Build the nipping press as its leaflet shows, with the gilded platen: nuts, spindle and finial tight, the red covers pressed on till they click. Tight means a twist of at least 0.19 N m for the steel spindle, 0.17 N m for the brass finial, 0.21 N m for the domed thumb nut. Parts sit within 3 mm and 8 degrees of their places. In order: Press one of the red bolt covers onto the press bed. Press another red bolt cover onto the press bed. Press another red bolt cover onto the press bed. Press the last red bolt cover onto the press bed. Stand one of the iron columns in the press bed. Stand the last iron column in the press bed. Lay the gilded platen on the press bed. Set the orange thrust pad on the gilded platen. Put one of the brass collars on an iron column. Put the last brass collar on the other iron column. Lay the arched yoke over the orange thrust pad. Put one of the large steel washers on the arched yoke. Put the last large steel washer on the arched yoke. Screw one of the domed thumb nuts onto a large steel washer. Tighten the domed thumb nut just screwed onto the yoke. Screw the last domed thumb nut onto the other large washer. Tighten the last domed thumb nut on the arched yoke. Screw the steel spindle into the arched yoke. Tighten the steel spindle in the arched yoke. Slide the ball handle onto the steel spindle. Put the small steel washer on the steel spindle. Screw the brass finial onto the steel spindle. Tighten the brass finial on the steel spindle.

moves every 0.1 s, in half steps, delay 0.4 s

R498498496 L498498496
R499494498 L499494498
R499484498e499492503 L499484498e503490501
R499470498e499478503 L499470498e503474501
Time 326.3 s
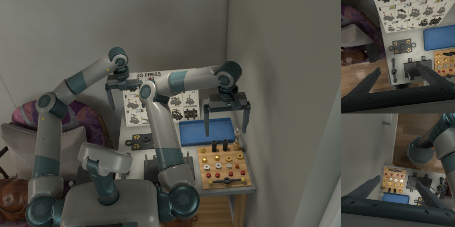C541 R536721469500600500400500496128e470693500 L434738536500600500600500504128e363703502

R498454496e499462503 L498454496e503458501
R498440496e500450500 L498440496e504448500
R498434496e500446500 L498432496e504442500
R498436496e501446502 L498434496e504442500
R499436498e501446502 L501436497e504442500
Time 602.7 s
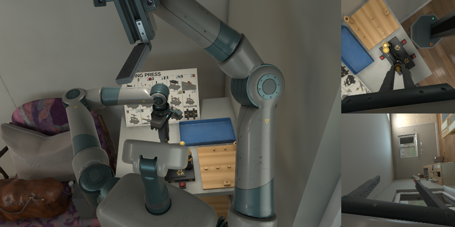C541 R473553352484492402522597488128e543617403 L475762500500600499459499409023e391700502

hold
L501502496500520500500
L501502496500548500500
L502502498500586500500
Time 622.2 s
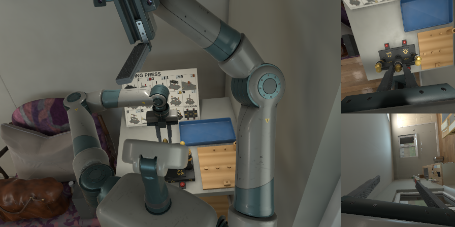C541 R473553352484491402522597488128e543617403 L475763500500600500599500511032e391704502

L500498498500354500500
L502498498500354500500
L502498498500354500500e502492500
L501498496500354500500
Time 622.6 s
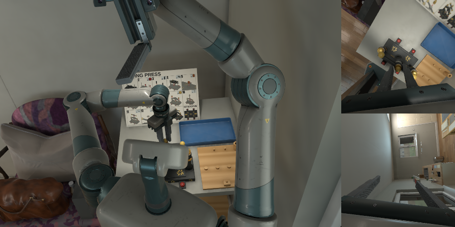C541 R473553352484491402522597488128e543617403 L475763500500600500561500579032e391703502

L501496496500354500500
L501496496500362500500
L502496498500398500500
L502498498
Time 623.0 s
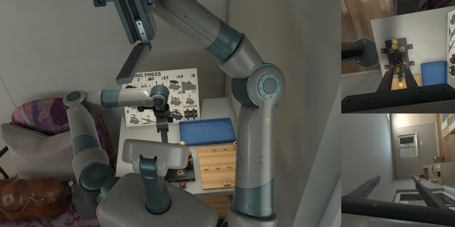C541 R473553352484491402522597488128e543617403 L475763500500600500476500597032e391702502

hold
hold
hold
hold
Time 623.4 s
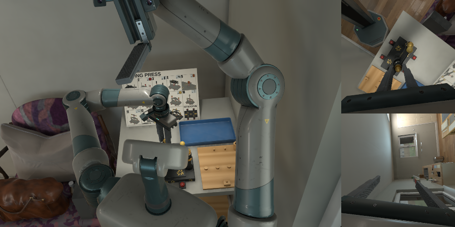C541 R473553352484492402522597488128e543617403 L475763500500600500426500568032e391702502

L499498496500522500468
L500498498500546500500
L500498498500578500500e500498500
L502498498500602500500
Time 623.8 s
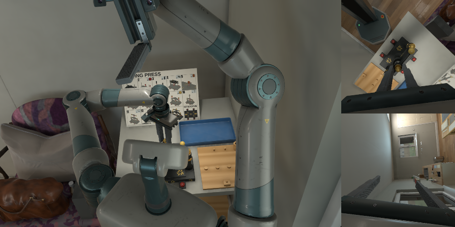C541 R473553352484491402522597488128e543617403 L475763500500600500422500563032e391702502

L502498498502618500500
L502498498500624500500
L502498498500628500500
L502498498500628500500e498504500
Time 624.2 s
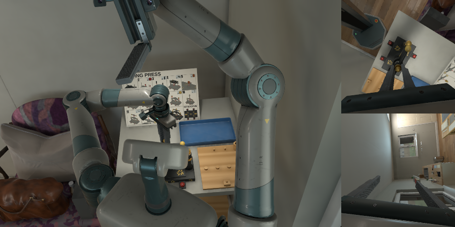C541 R473553352484491402522597488128e543617403 L475763500500600499442501582023e391702502

L500498498500628500500
L500498498500626500500
L500498498502618500500
L500498498502608500500e502502500
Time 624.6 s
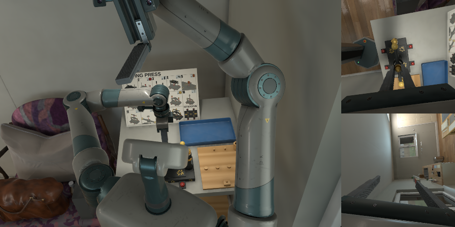C541 R473553352484491402522597488128e543617403 L475763500500600499506501600023e391703502

L502498498500600500500
L502498498500596500500
L502498498500594500500
L502498498500594500500e502502500
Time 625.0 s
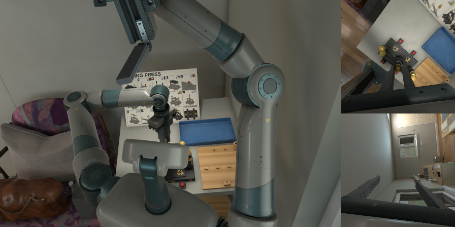C541 R473553352484491402522597488128e543617403 L475763500500600500567500574023e391703502

L502498498500594500500
L502498498500592500500
L502498498500498500500
hold
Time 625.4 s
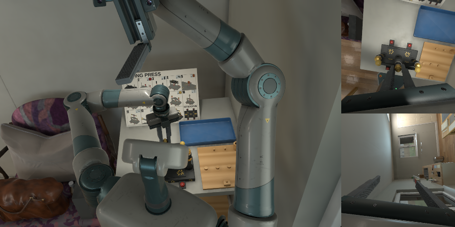C541 R473553352484491402522597488128e543617403 L475763500500600500595500530023e391704502

hold
hold
L501498496
hold
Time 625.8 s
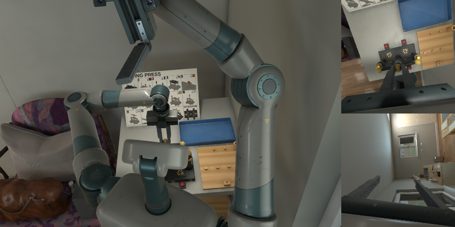C541 R473553352484491402522597488128e543617403 L475763501500600500600500501023e391704502

L501498496500504500500
L501498496500514500500
L501498496500526500500
L501498496500534500500
L501498496500530500500
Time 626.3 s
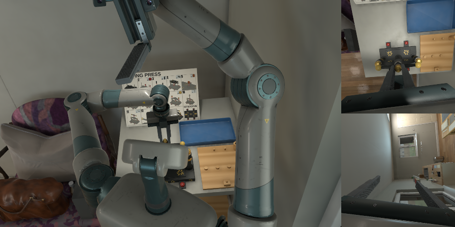C541 R473553352484491402522597488128e543617403 L475763501500600500599500511022e391704502

hold
hold
hold
hold
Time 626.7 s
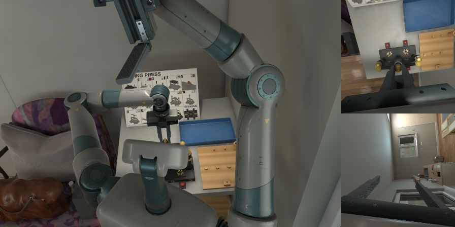C541 R473553352484491402522597488128e543617403 L475763500500600500600500503023e391705502

L502498498500504500527
hold
hold
hold
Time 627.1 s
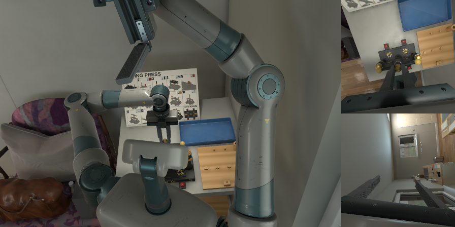C541 R473553352484491402522597488128e543617403 L475763500500600500600500496023e391705502

hold
L499484496
L499464496
L500434498e506466501
